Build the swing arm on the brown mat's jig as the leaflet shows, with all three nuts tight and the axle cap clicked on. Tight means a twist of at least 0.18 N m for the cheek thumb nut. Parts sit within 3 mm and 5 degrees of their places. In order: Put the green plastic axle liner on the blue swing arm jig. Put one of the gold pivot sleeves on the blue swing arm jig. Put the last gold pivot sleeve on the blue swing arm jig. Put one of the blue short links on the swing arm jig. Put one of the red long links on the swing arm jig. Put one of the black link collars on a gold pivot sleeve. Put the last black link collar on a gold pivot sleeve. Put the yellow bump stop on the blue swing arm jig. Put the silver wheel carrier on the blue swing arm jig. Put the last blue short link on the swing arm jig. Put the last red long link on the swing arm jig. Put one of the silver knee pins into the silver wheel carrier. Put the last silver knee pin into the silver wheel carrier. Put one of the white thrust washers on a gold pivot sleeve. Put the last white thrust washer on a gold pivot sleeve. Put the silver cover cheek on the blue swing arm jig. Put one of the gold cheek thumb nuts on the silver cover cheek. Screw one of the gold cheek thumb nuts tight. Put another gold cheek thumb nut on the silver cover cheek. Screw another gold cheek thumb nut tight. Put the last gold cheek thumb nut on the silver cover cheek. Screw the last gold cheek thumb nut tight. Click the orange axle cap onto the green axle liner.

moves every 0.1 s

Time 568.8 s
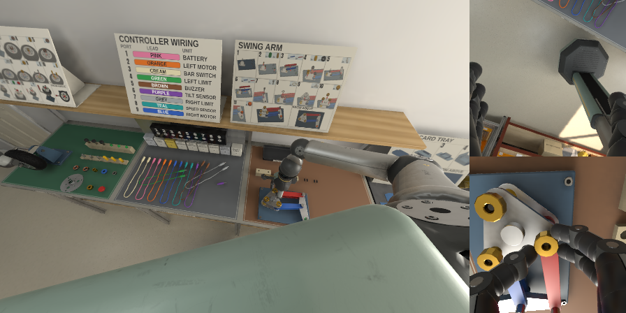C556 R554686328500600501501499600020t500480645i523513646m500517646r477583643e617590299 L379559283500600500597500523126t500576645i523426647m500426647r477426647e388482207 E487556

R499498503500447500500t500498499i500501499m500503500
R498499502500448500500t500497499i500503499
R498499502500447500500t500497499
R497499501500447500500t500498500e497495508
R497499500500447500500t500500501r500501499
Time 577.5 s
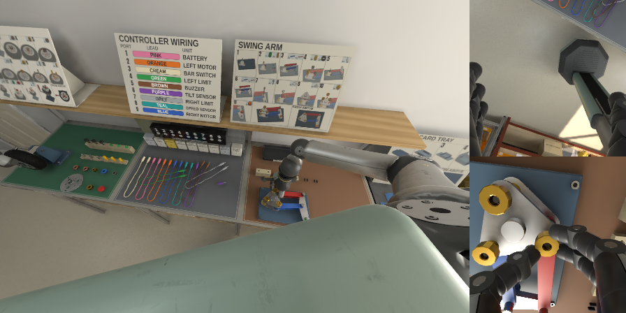C556 R554686328500600501506499600014t500483644i523510646m500516646r477588641e617590298 L379558283500600500597500523126t500576645i523426647m500426647r477426647e388482207 E487556

R500499498500530500500
R500499499500511500500
R500499500
hold
Rt500519491i500487494m500485494
Rt500507497i500495498m500495498
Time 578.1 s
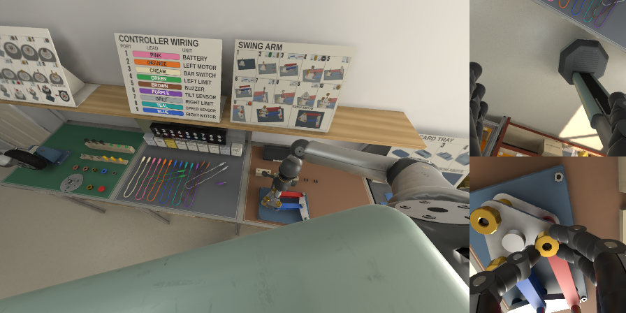C556 R553686327500600501533499595014t500483644i523510646m500516646r477588641e617591298 L379558283500600500597500523126t500576645i523426647m500426647r477426647e388482207 E487556

R500499501500496500500t500499500i500501500m500501500
R500498502500477500500
R500497503500458500500i500501500m500501500e499493507
R500498503500449500500t500501500
R500499503500448500500t500499499i500503500m500503500
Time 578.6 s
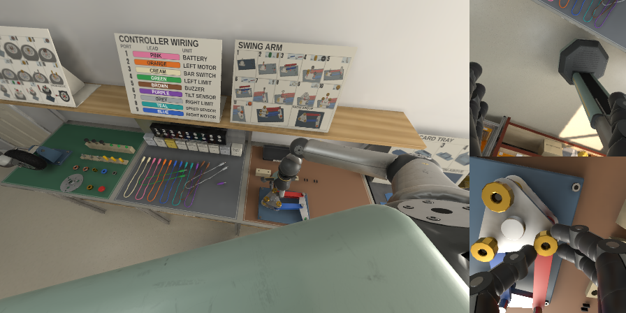C556 R553686328500600501480499598020t500479645i523512646m500517646r477588641e616589300 L379559283500600500597500523126t500576645i523426647m500426647r477426647e388482207 E487556

R499499502500448500500t500497499i500507500m500504500r500505497
R498499501500447501500t500496499i500510500r500506496
R497500501499448501500t500496500i500507500r500506496
R497500501500447500500t500499500r500506495
R497499500500448500500r500505496
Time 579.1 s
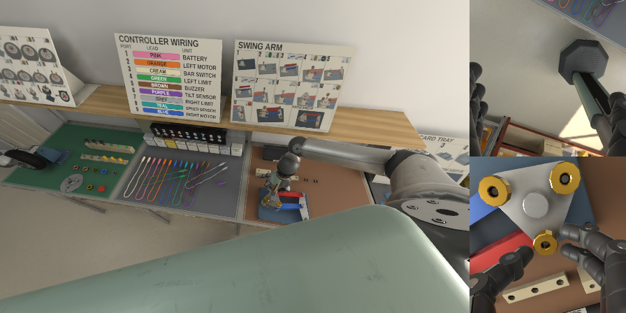C556 R552686330500600500407500537028t500476644i523521646m500521646r477594636e615588302 L379559283500600500597500523126t500576645i523426647m500426647r477426647e388482207 E487556

R497499499500447500500r500507494e497494508
R497499498500447500500r500506495
R497499498500448500500
R497501497500447501500r500502498
R497501497500451501500r500501499
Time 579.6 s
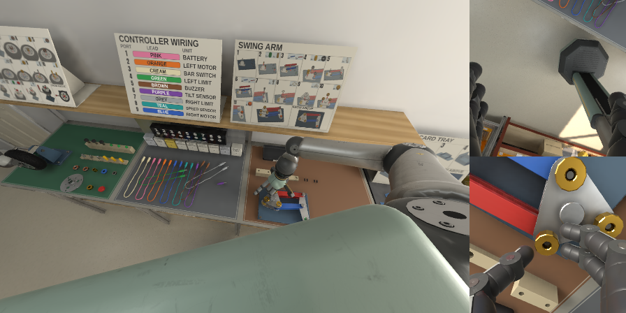C556 R550686329500600500419500442027t500476644i523522646m500521646r477602630e614586305 L379559283500600500597500523126t500576645i523426647m500426647r477426647e388482207 E487556

R499500498500470500500
hold
R500500499500498500500
hold
hold
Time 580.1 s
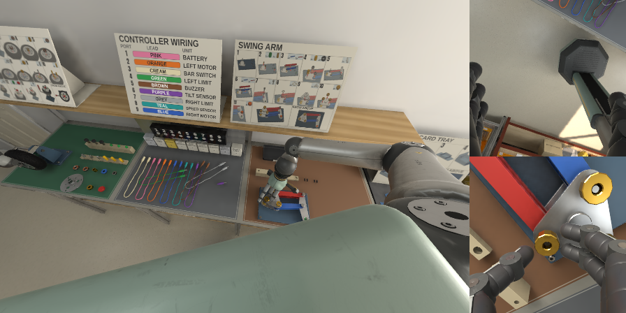C556 R550686329500600500437500422027t500476644i523522646m500521646r477603629e613585306 L379559283500600500597500523126t500576645i523426647m500426647r477426647e388482207 E487556

R501500498501501500500i500499500m500499500
Rt500504500i500496500m500496500
hold
R500499500500501500500i500496500m500496500
Rt500504500i500496500m500496500
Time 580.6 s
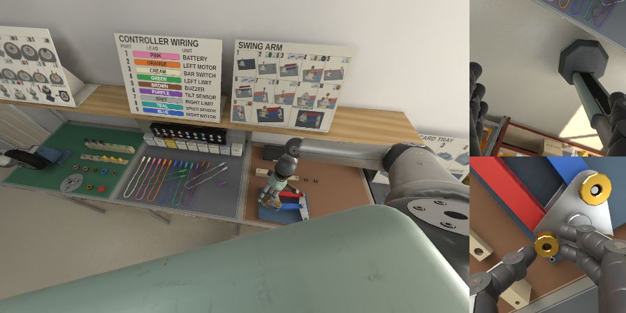C556 R550686329500600501436501423021t500479644i523518646m500518646r477603629e613585306 L379559283500600500597500523126t500576645i523426647m500426647r477426647e388482207 E487556

R500499499500501500500i500496500m500501500
R501499499t500504500i500496500m500501500
R501499499500504500500t500498500i500496500
R502500500500522500500i500496500
R503500501500542500500t500501500i500501500m500499500
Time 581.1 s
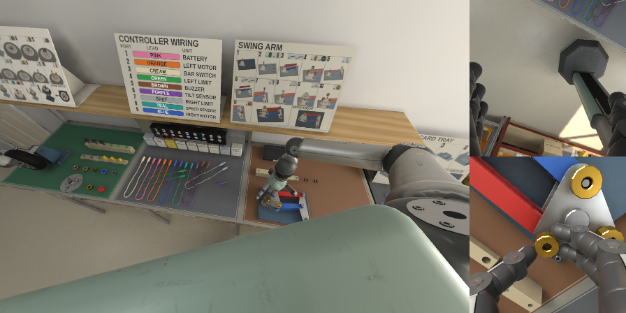C556 R550686329500600501420500440022t500479645i523512646m500519647r477603629e614586305 L379559283500600500597500523126t500576645i523426647m500426647r477426647e388482207 E487556

R503499501501551500500t500512496i500495498m500492497r500497502
R504499501501552500500t500521491i500486494m500484494r500494505e501502497
R504500500500552500500t500526487i500481491m500479491r500494505e502501498
R504499499500553500500t500524488r500494505
R504499498500553500500m500481492r500494505
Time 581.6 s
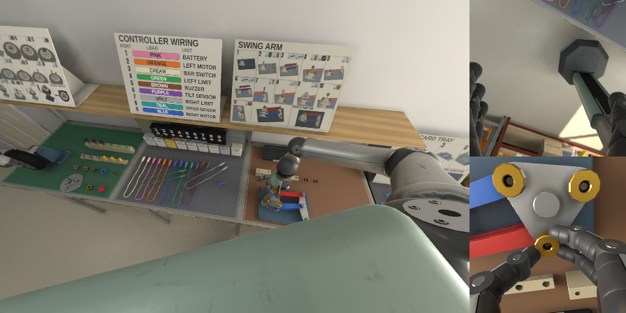C556 R552686330500600501406500534014t500484644i523511645m500516645r477595635e615587303 L379558283500600500597500523126t500576645i523426647m500426647r477426647e388482207 E487556

R503499498500552500500r500493505
R503499497500552500500r500493504
R502499497500552500500r500494504
R502499497500552500500r500493504
R501499496501553500500r500493504
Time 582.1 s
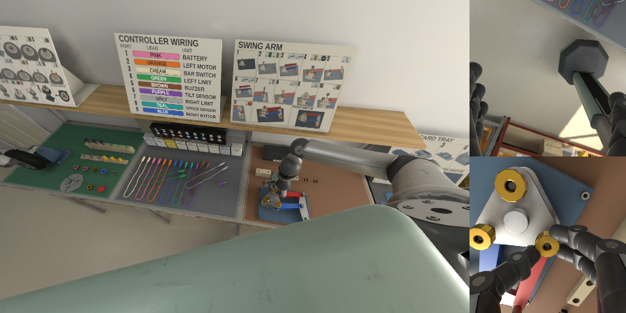C556 R553686328500600501476499597014t500484644i523511645m500516645r477585642e616590299 L379558283500600500597500523126t500576645i523426647m500426647r477426647e388482207 E487556

R500499496501553500500r500496502e500502497
R500499497500548500500r500497502
R500499498500530500500r500497501
R500499500500512500500
hold
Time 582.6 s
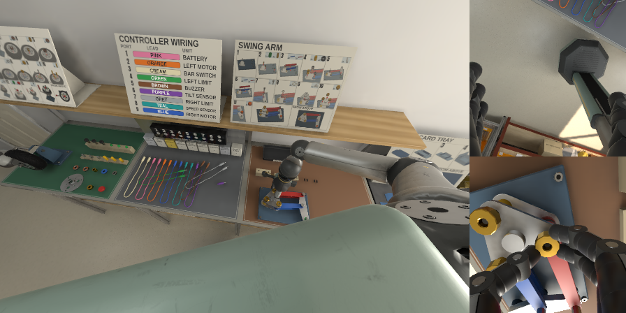C556 R553686327500600501533499594014t500484644i523510645m500516645r477579644e617591298 L379559283500600500597500523126t500576645i523426647m500426647r477426647e388482208 E487556

Rr500498501
Rt500518492i500487495m500486495
R500499500500499500500t500506498i500495499m500495499r500499500
R500498501500495500500t500499500i500501500m500501500r500501499
R501498502500477500500
R501498503500458500500t500500499i500501499
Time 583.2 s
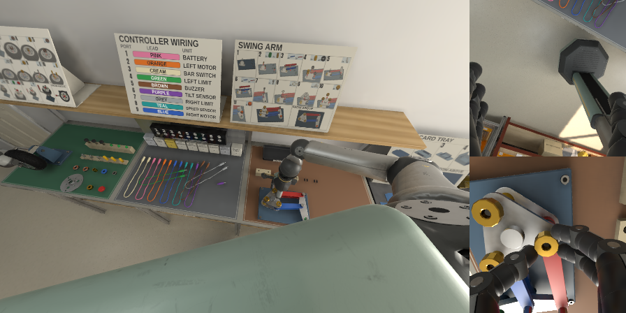C556 R553686328500600501510499600019t500480644i523512646m500517646r477579644e617591298 L379559283500600500597500523126t500576645i523426647m500426647r477426647e388482207 E487556

R500498503500449500500t500501499m500501499
R499498502500448500500t500499499i500502500m500503500
R499499502499447500500i500503500
R498500502499447500500m500501500
R497500501500447500500i500501500e497495508
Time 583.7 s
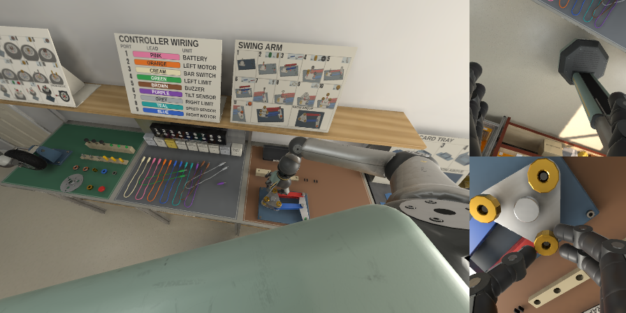C556 R552686329500600500422500563023t500479644i523515645m500520646r477579644e615589301 L379559283500600500597500523126t500576645i523426647m500426647r477426647e388482207 E487556

R497499501500447501500
R497499500500448501500
R497499499500447500500
R497499498500447500500t500499501i500504501m500501501r500509496
R497500498500448500500i500505501r500516491
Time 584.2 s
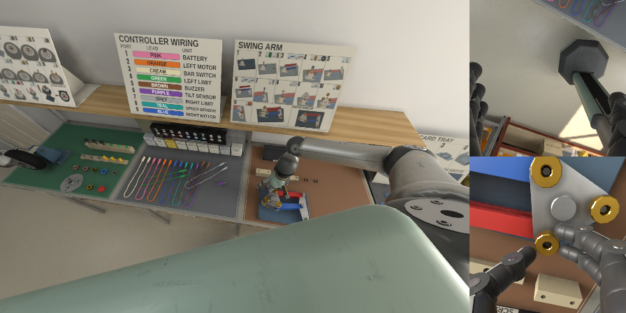C556 R551686329500600500405500469024t500478644i523517646m500520646r477584642e614587304 L379559283500600500597500523126t500576645i523426647m500426647r477426647e388482207 E487556

R497501497500448501500t500498501i500505501m500502501r500516490
R497501497500451501500r500512491
R499500498500469500500i500502500r500509493
R500500499500489500500r500506495
hold
